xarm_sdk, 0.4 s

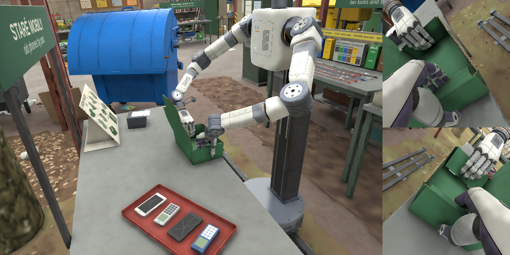R 503 -86 831, -2 14 -99, -13 98 14, 3, tips 16 40 123, 22 59 125, 4 59 125, -12 57 123, -27 59 109. L 485 146 847, 1 -3 -100, -4 100 -3, 58, tips 15 -15 124, 21 -88 125, 4 -87 125, -13 -83 121, -28 -80 109. Base. Camera 865 1116 1499, -26 -85 -45, -94 32 -6
right.set_servo_cartesian([503.5, -85.7, 831.0, 172.0, 0.0, -172.3])
right.set_gripper_position(28)
right.move_thumb(15.6, 40.4, 123.3)
right.move_index(22.0, 58.7, 125.2)
right.move_middle(4.3, 58.5, 125.3)
right.move_ring(-11.9, 57.4, 123.2)
right.move_little(-26.5, 58.8, 109.4)
left.set_servo_cartesian([485.0, 146.3, 846.6, -178.0, 0.3, -177.5])
left.set_gripper_position(509)
left.move_thumb(15.4, -15.1, 124.5)
left.move_index(20.8, -88.2, 125.4)
left.move_middle(4.3, -87.1, 125.4)
left.move_ring(-12.7, -83.1, 121.4)
left.move_little(-27.6, -80.3, 109.4)
base.move(0.0, 0.0, 0.0)

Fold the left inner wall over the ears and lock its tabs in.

right.set_servo_cartesian([503.7, -86.0, 831.3, 172.0, -0.1, -172.5])
right.set_gripper_position(4)
right.move_thumb(17.6, 73.4, 105.3)
right.move_index(20.0, 37.8, 115.3)
right.move_middle(4.6, 52.9, 122.8)
right.move_ring(-11.7, 51.1, 120.8)
right.move_little(-27.5, 56.8, 108.4)
left.set_servo_cartesian([486.2, 151.4, 835.7, -181.0, 0.4, -180.5])
left.set_gripper_position(466)
left.move_thumb(15.4, -19.2, 124.5)
left.move_index(20.8, -87.7, 125.5)
left.move_middle(4.3, -87.4, 125.5)
left.move_ring(-12.7, -83.4, 121.4)
left.move_little(-27.6, -73.6, 109.4)
